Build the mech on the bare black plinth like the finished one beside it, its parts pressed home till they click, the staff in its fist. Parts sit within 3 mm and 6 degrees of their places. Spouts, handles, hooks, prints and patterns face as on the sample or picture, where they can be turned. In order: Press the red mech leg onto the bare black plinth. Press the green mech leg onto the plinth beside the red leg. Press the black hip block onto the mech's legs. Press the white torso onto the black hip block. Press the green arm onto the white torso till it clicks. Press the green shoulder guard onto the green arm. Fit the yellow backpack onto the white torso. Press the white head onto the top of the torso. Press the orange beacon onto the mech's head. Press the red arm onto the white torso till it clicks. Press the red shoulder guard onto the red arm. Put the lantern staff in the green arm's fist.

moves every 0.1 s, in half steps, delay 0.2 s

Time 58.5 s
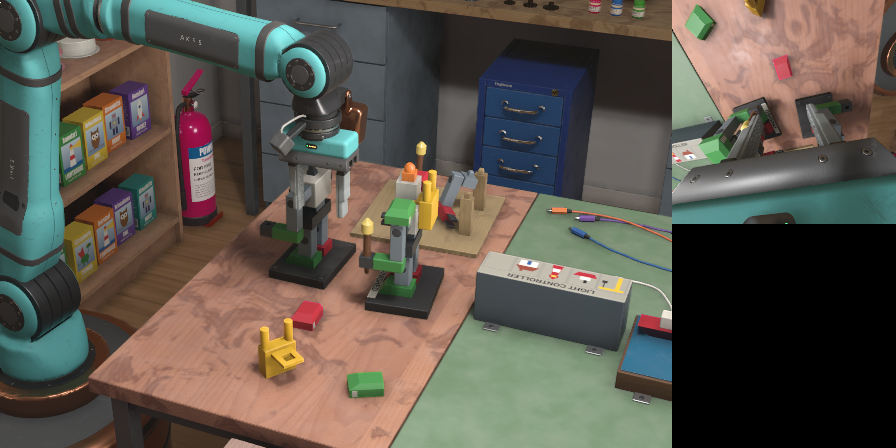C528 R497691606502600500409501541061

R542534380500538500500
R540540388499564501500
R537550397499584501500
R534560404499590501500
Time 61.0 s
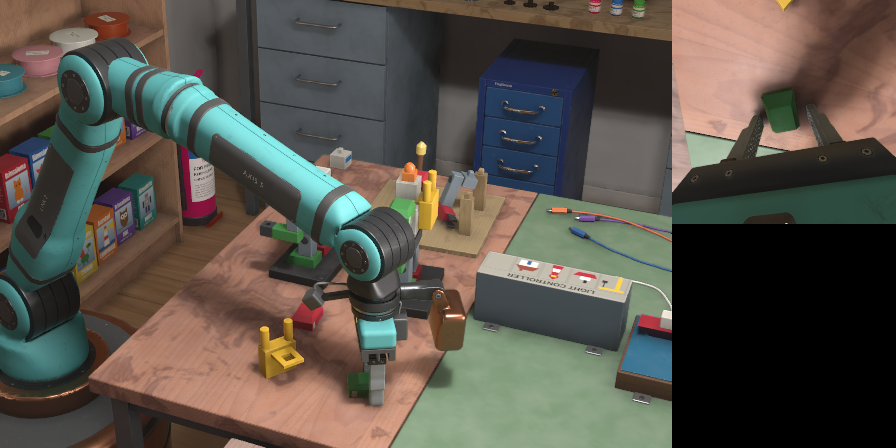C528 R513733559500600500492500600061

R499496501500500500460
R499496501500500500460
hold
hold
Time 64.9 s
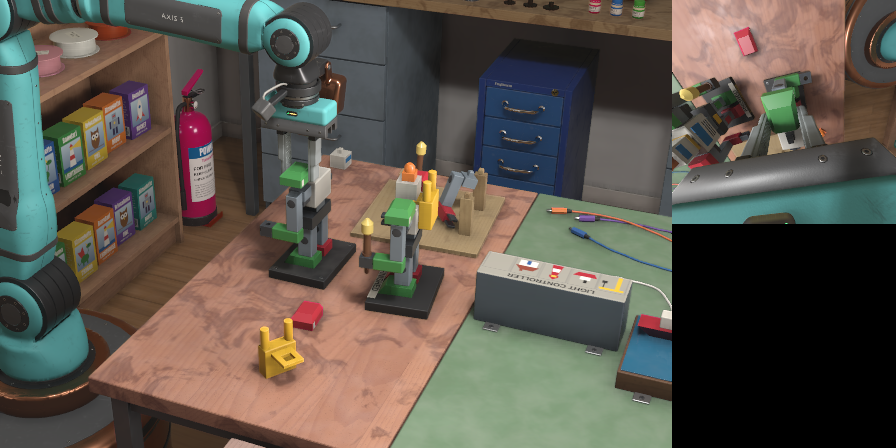C528 R486687636500600500409500540036

R497504500
R497510500
R497514500
R499516501
R499516501
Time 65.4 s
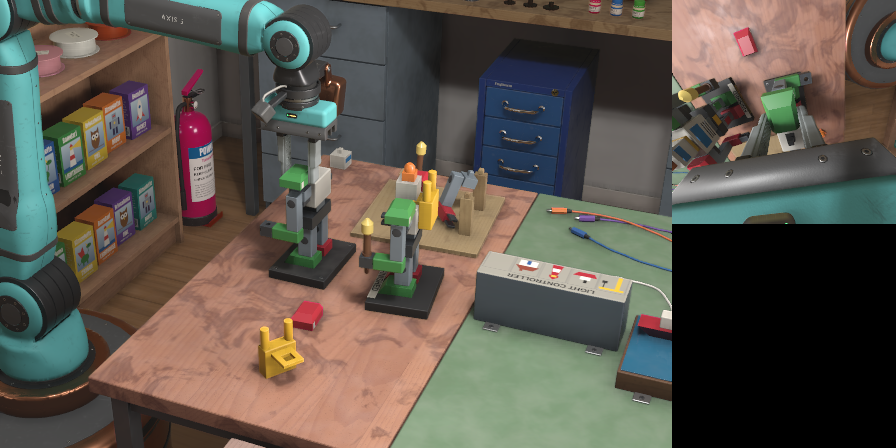C528 R486689636500600500409500540036

R499514501
R499512501
R499514501500498500500
R499516501
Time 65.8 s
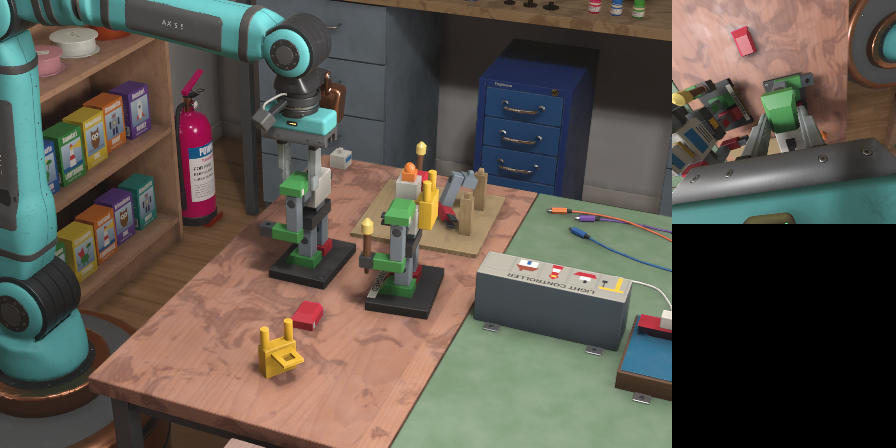C528 R486691636500600500409500541036

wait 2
R499524501
R499532501
R499536501
R499540501
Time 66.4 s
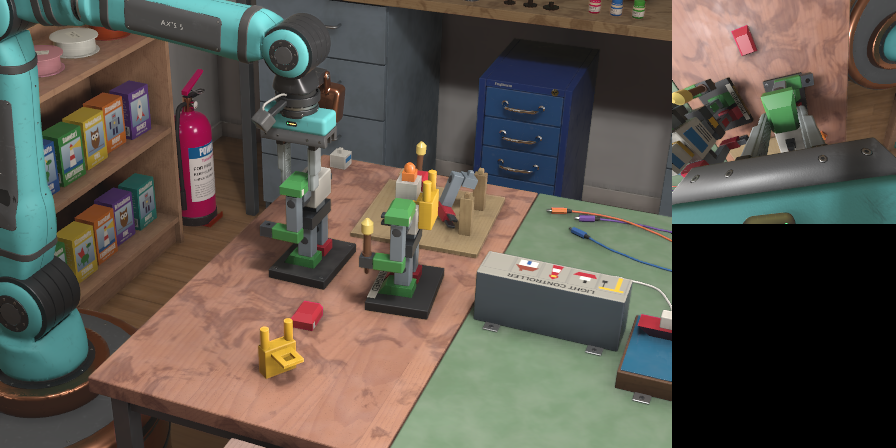C528 R486691636501600500408500540036

hold
hold
R499526501
R499514501500500500500
R497506503
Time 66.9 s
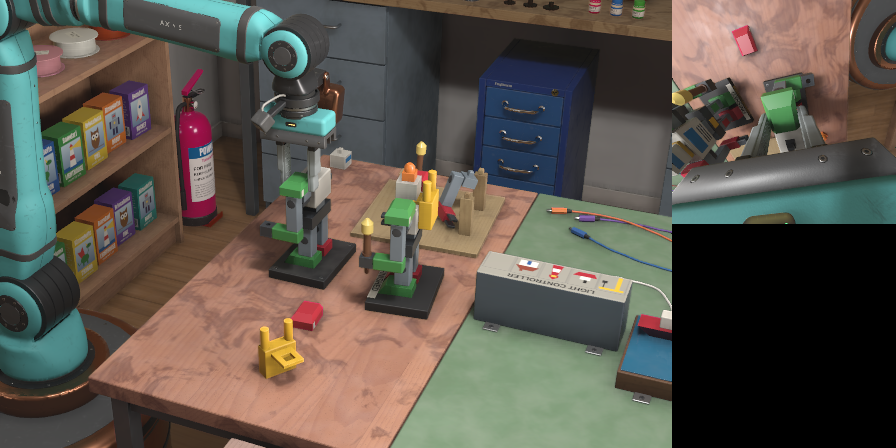C528 R486691636501600500408501540037

R497500503
R497498503
R497498503500500500514
hold
hold
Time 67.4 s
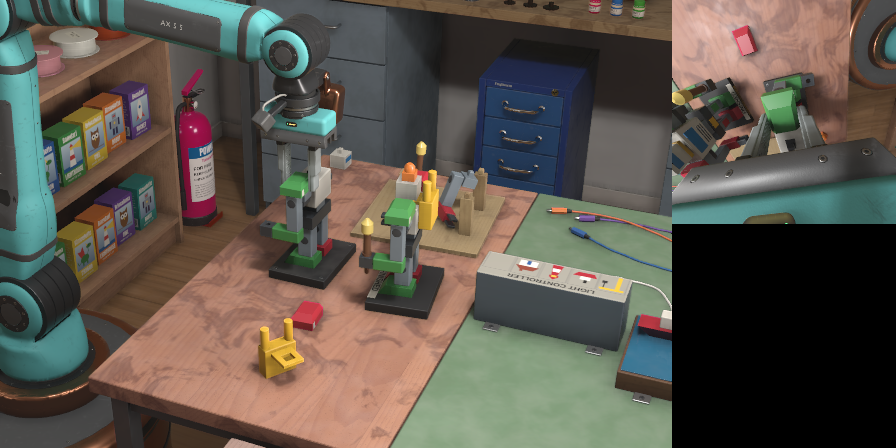C528 R486691636501600500408501540037

hold
R497496500
hold
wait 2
R497488503
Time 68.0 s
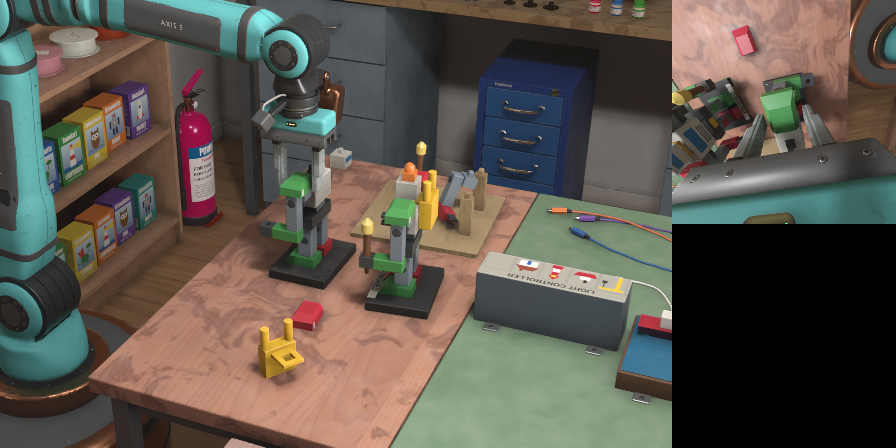C528 R486691636501600500408501540050

R497476500
R497462495
R497456482500496500525
R493466457499488499500
R491482428500476500500
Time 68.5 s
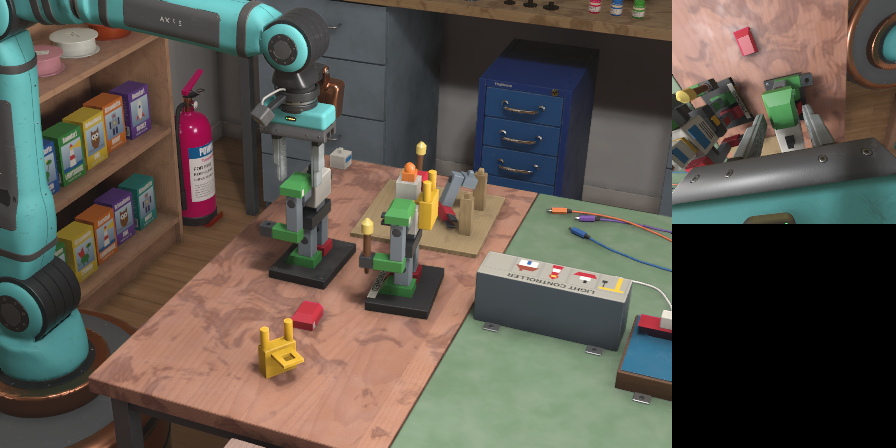C528 R486685635501600500408501539065

R486504397500462500500
R487522379500448500500
R483534368497440500500
R483540365497438500500
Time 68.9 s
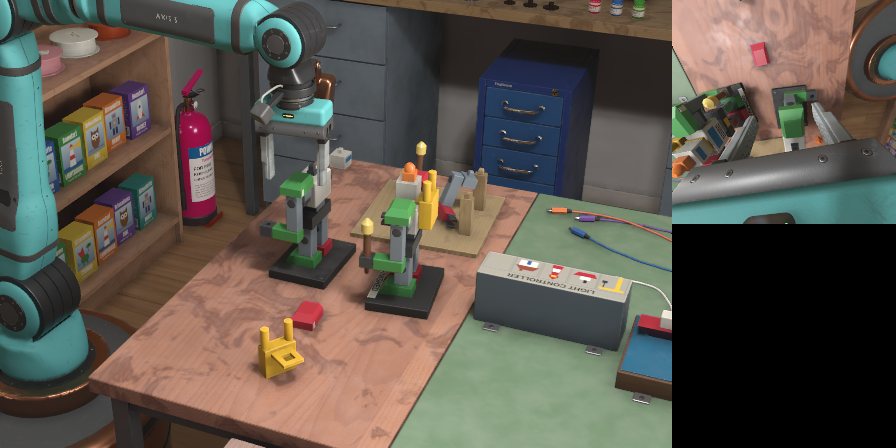C528 R484685618501600501402501518075

R483546365499438501500
R485552366499436501500
R483556371497438500500
R484562382497440500500
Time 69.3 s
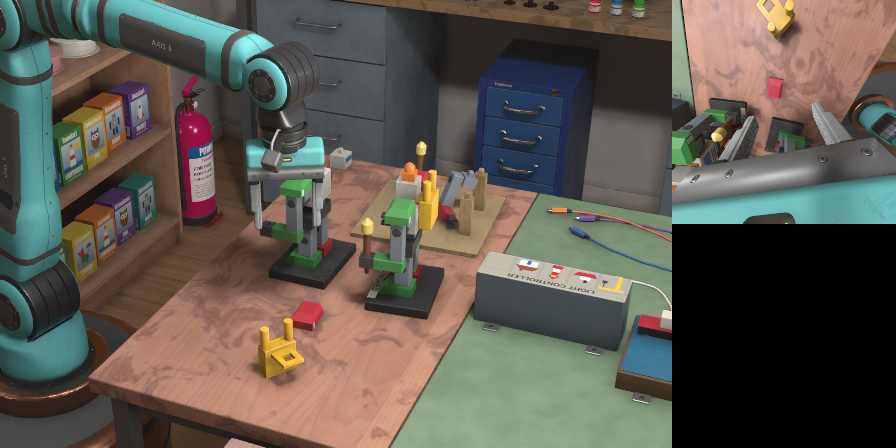C528 R481692596501600501401501483075

R487562403497454500500
R490558427499468501500
R493546457497482500500
R494534479
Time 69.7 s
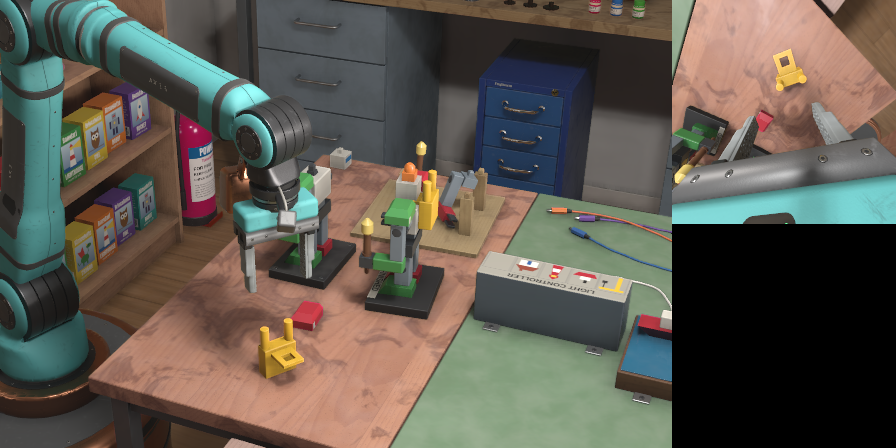C528 R479704575501600501413501451075

R497518495
R497508500
R499502501
hold
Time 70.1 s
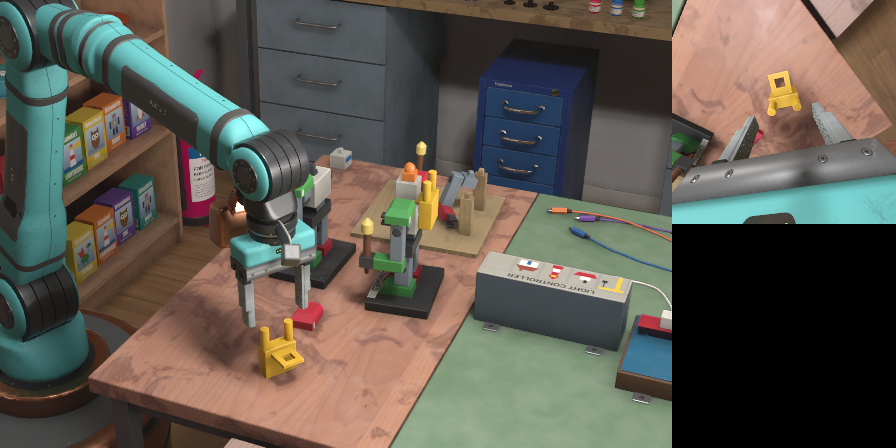C528 R478710571501600500416500446075

hold
R499496501
hold
R499498501
R499504501
R499516501
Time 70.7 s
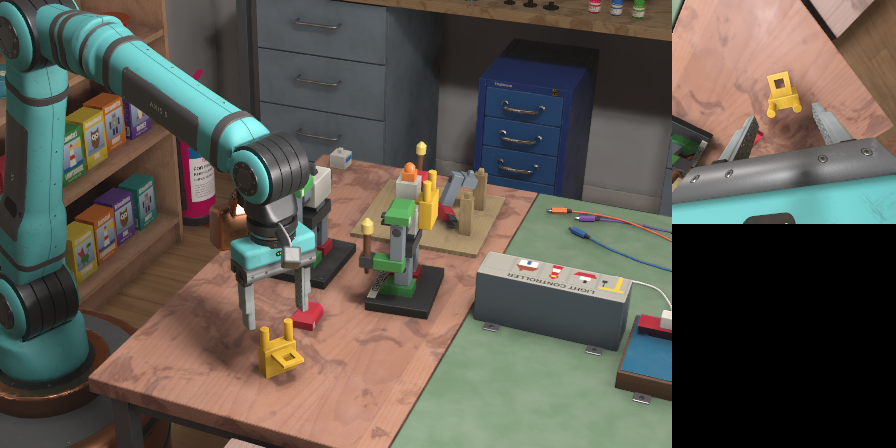C528 R479711571500600500416500446075

R499532501
R500548500
R499558501
R499558501
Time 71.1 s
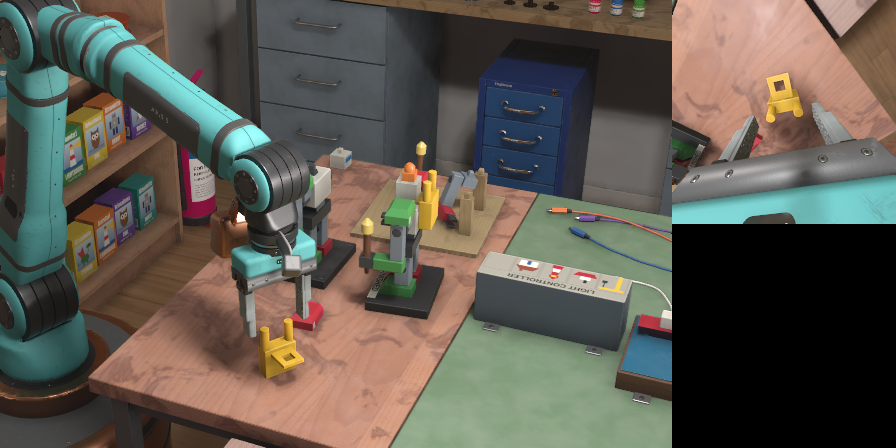C528 R479716571500600500416500446075

R497546500
R497530500
R499514501
R497504503
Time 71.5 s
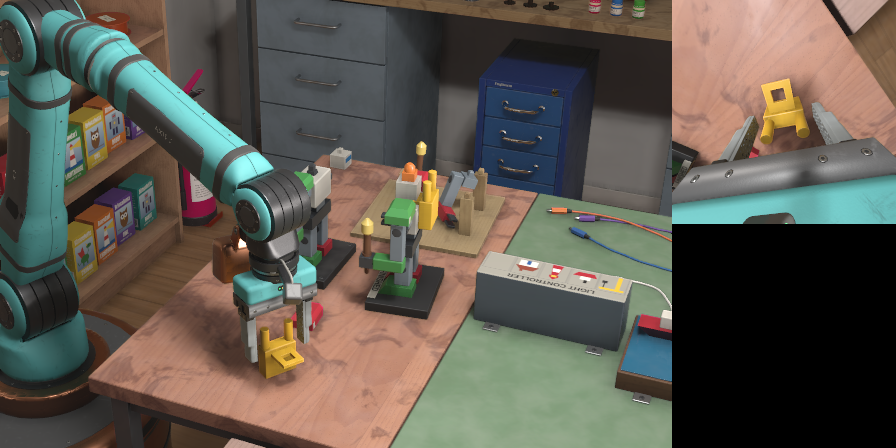C528 R479726571501600500416500446075

hold
R499496501500500500460
R499496501500500500460
R499496501500500500460
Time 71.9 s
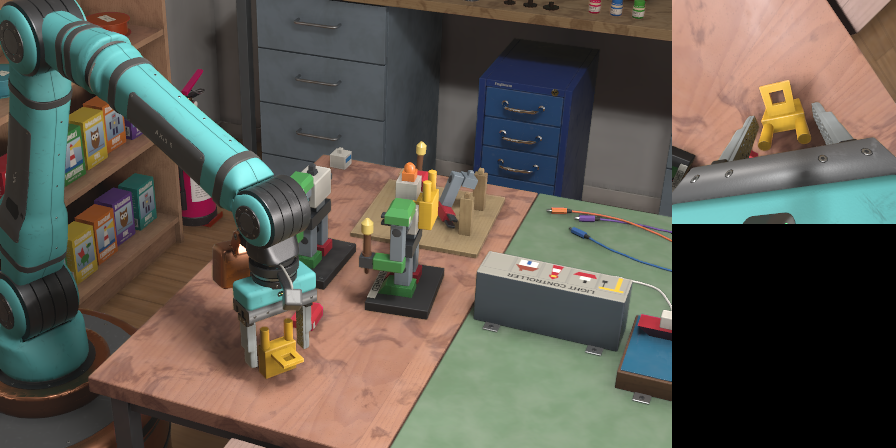C528 R479726571500600500416500446074

R499498501500500500460
R499498501500500500490
R499498501500500500490
R499498501500500500490
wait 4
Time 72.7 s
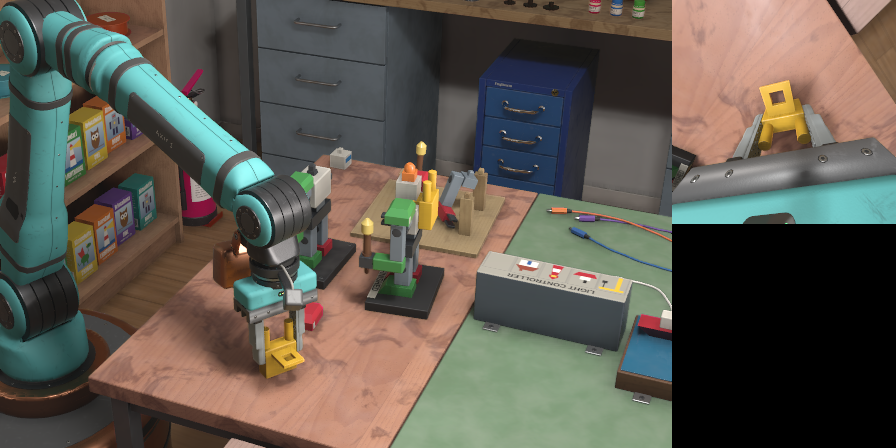C528 R479726571500600500416500446051

R497486503
R497472503500502500500
R499444507500510500500
R502424513500524500500
R507406528500548500500
R511402542500572500500
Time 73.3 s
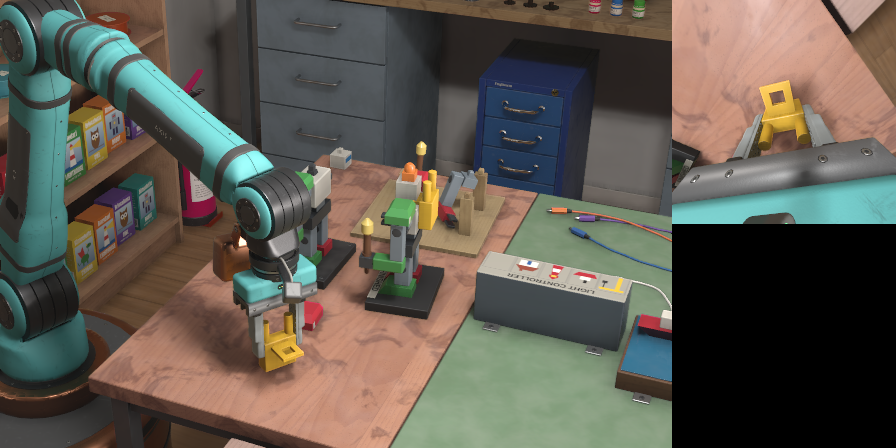C528 R479721571500600500414500449051

R516408557500586500500
R518420567500592500500
R523430576500592500500
R524436582500592500500
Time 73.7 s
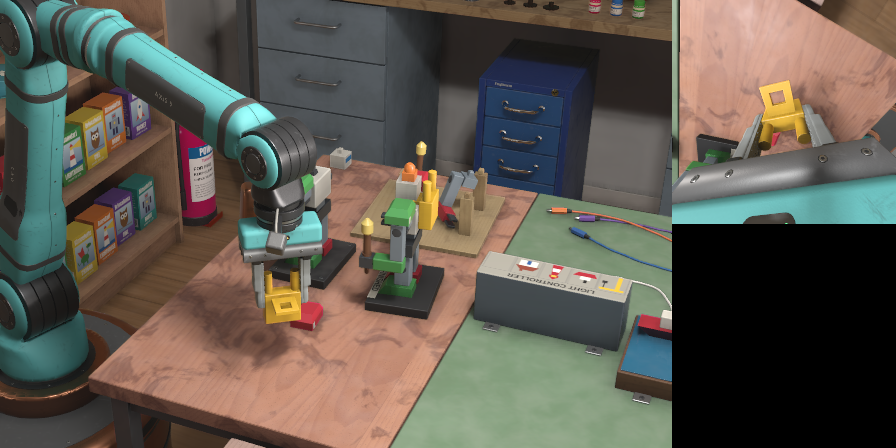C528 R481704579500600500400500492051

R525444589501592499500
R525452589501592499500
R527458593501594499500
R529462595500594500500
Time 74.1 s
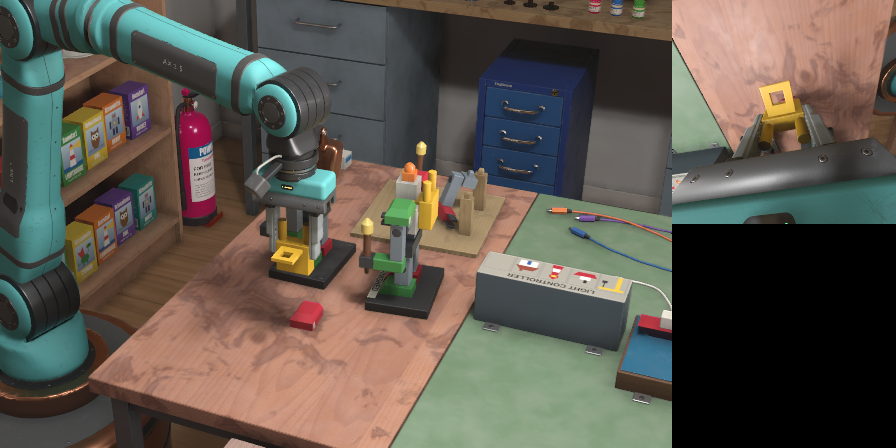C528 R486693594499600500413500550051

R529466597500594500500
R526468598500592500500
R526470598500592497500
R525472599500592497500
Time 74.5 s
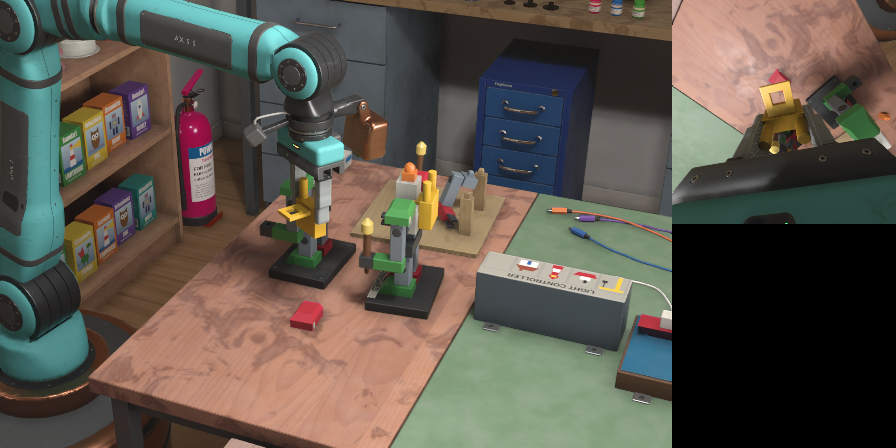C528 R492686611499600500456500590051

R525476602500592500500
R523482603500586500500
R517494595500568500500
R508506582501544499500
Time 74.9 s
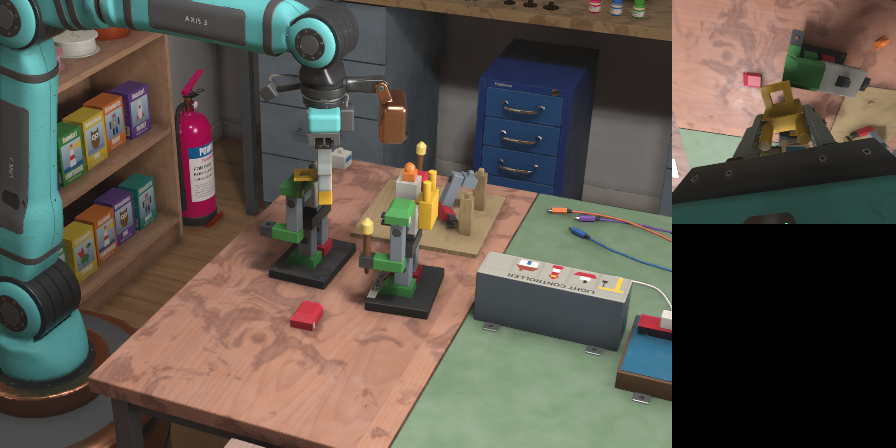C528 R497682629500600500514500599051

R498516554501522499500
R492520530
R492518512
R496512504
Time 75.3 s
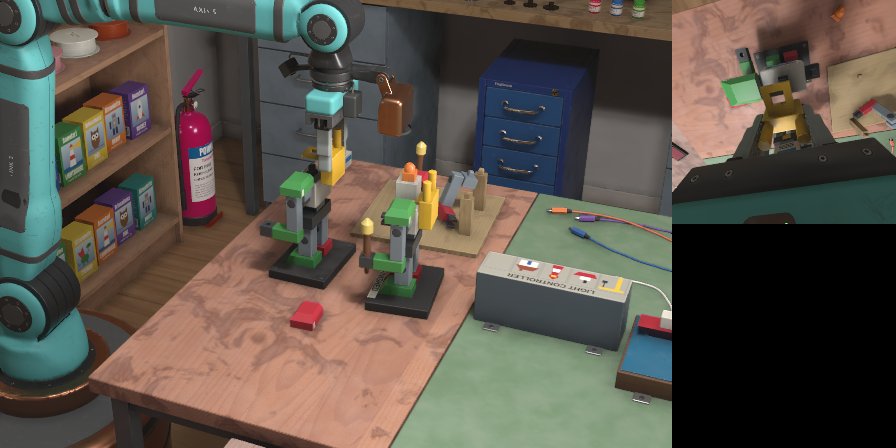C528 R499684643500600500539500592051

R499506501500500500500
hold
hold
hold
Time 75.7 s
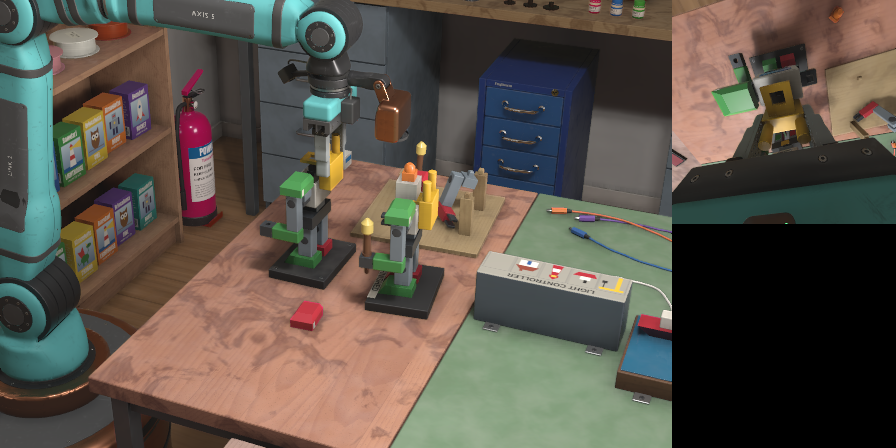C528 R498686643500600500540500592051

R496500502
R495504503
R495512503
R496518504
R497520503
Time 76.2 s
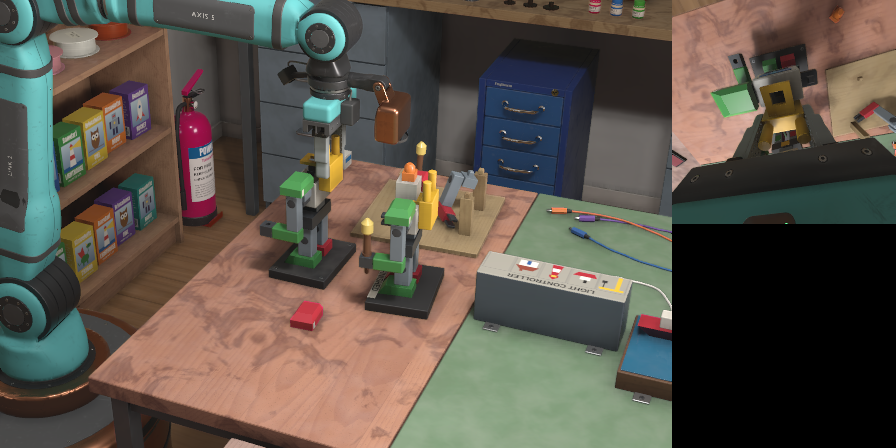C528 R498687644500600500540500592051

R499516501
R499512501
R499510501
R499508501
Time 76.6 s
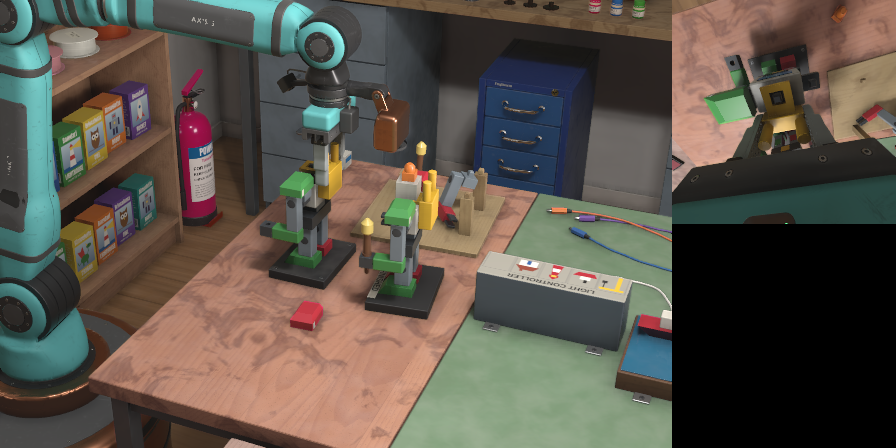C528 R498691644500600500540500592051

R497504500
hold
R499500501
hold
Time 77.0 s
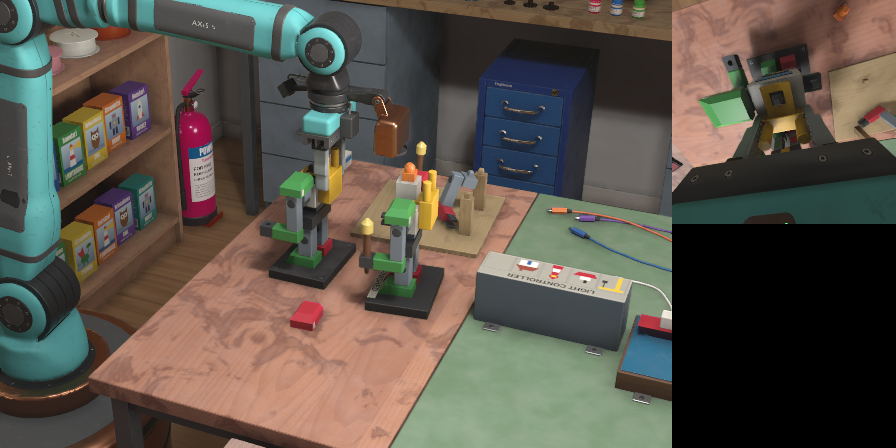C528 R498692644499600500540500592051

hold
hold
R497498503500500500515
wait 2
R497496500
hold
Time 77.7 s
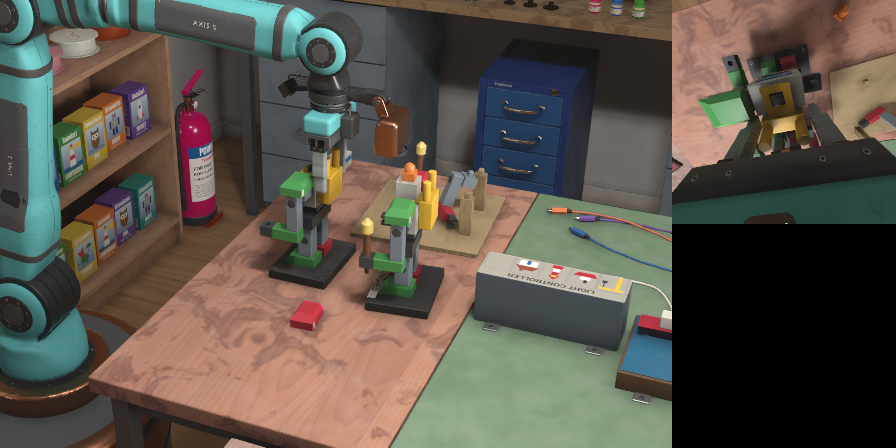C528 R498693644499600500540500592066

hold
hold
R499486501
R499474501
R499454501
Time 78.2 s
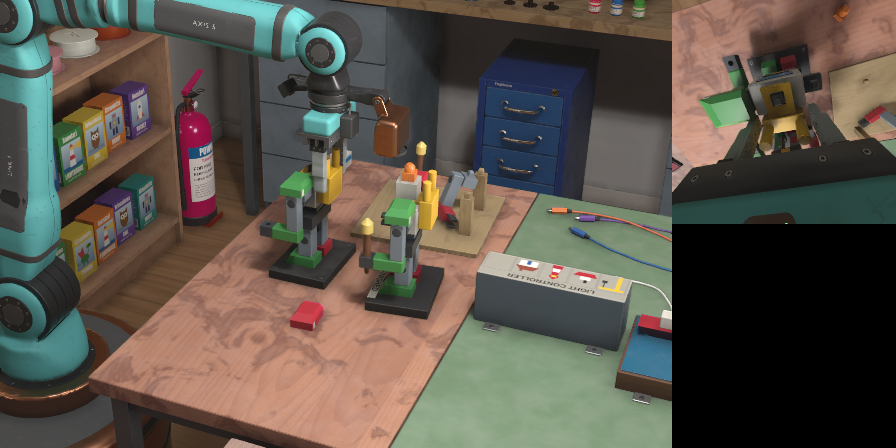C528 R498692644499600500540500592066

R497440503
R498426509
R498424517500504500491
R500438540500510500500
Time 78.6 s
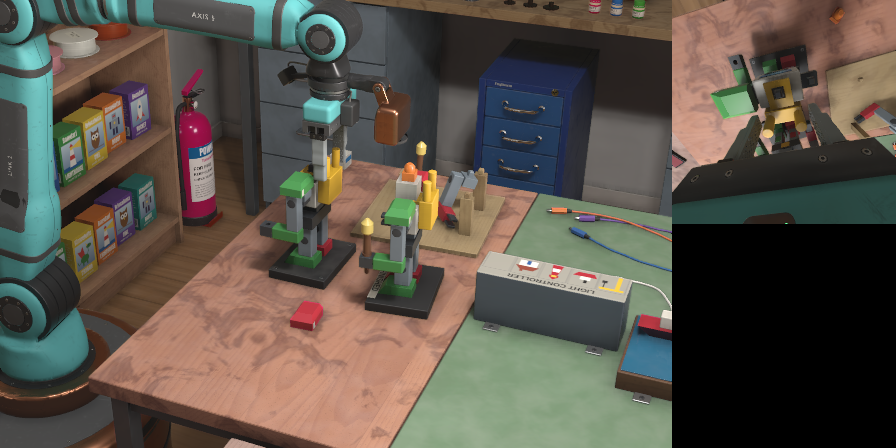C528 R498684644499600500540500592066

R501462565500518500500
R503492596500532500500
R505516619500548500500
R504536634500560500500
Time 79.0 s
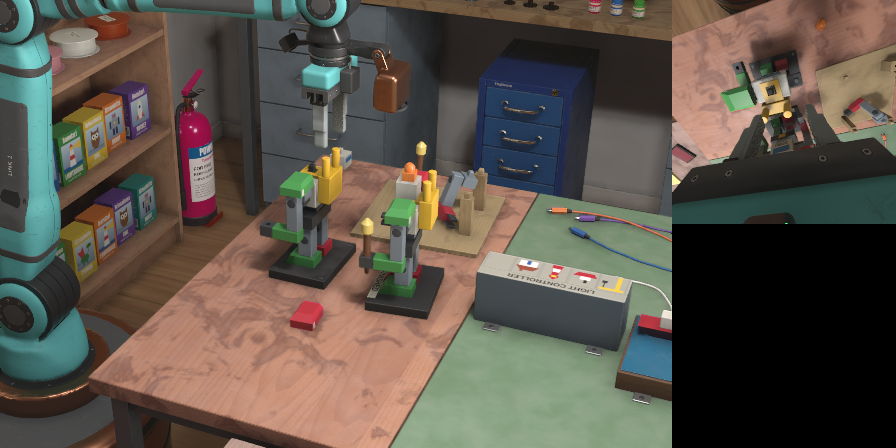C528 R498674652500600500547500588057

R503548639500564500500
R504556637501566499500
R504560634501568499500
R505564633501568499500
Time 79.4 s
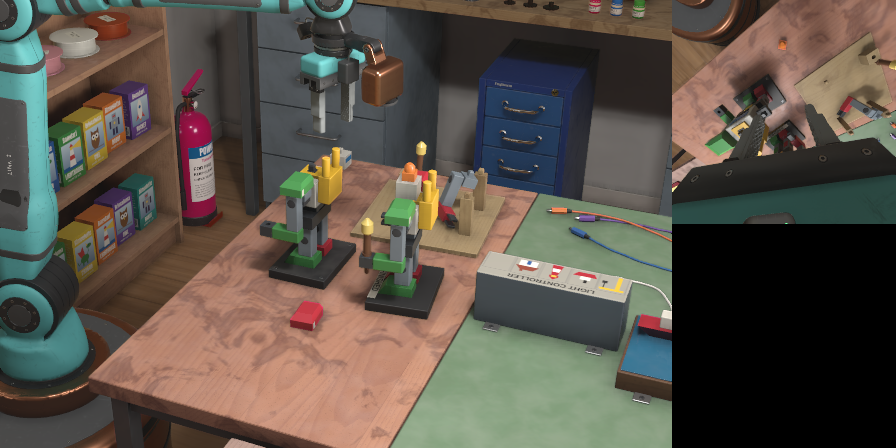C528 R499681676499600500576501565057

R505566633500568500500
R505568633500568500500
R505568633500568500500
R504568632501568499500
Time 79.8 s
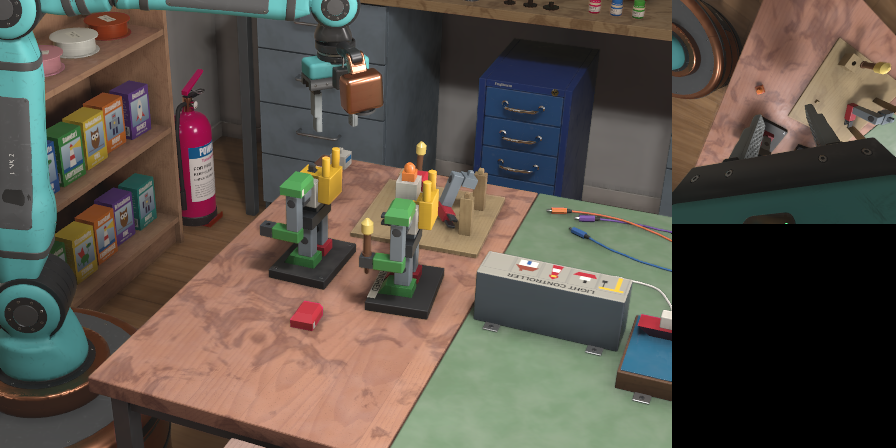C528 R501693701500600499596500527057

R505568630501568499500
R505570627503566500500
R506568623503560500500
R505562606503544500500
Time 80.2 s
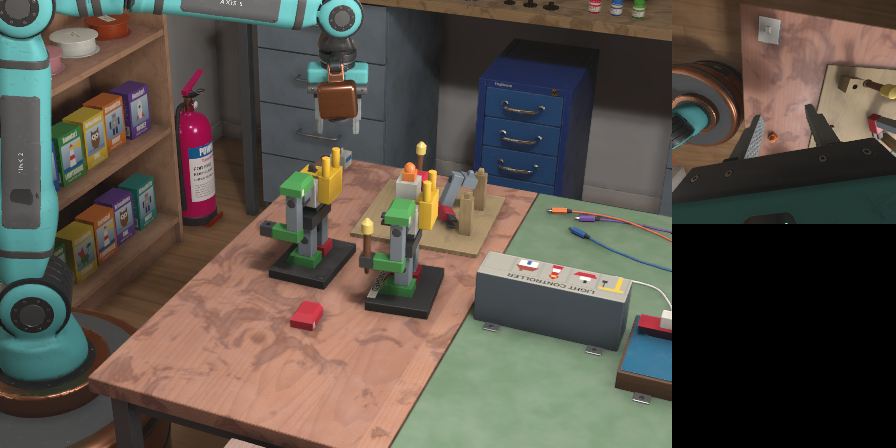C528 R502706725500600499599500484057

R501552586501528499500
R501540557
R499526534500506500500
R501516514501502501500
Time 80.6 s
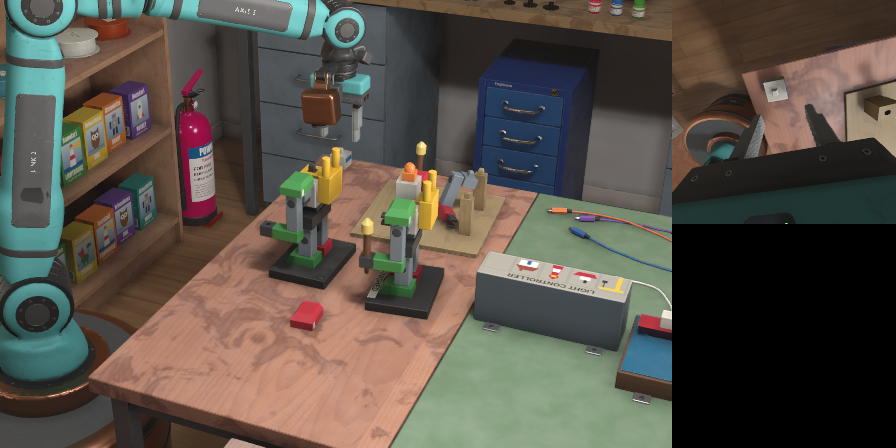C528 R503718744500600499591499458057

hold
R500502500
hold
hold
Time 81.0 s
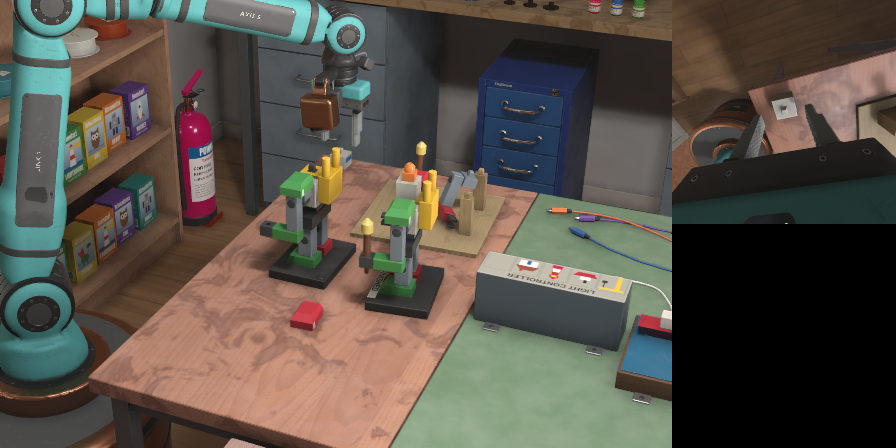C528 R503721747500600500590500457057

hold
R498498496
hold
R498498496
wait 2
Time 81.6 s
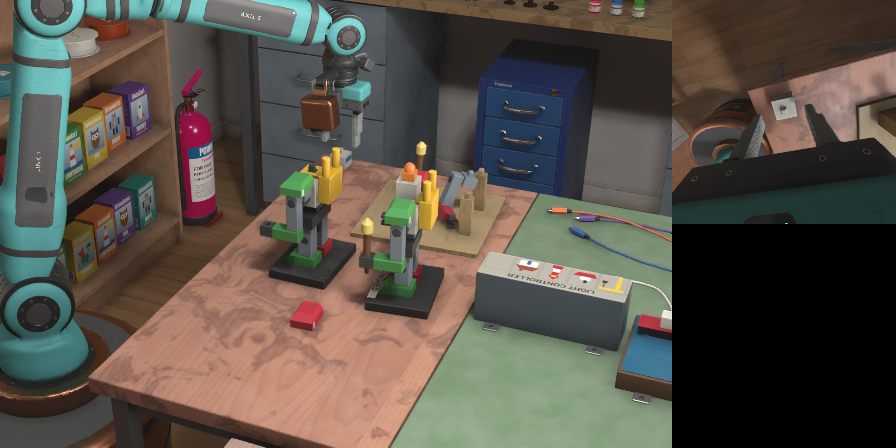C528 R503721747500600500590500457057

R500504497
R498514496
R498532496500498500500
R497542497
R499540499
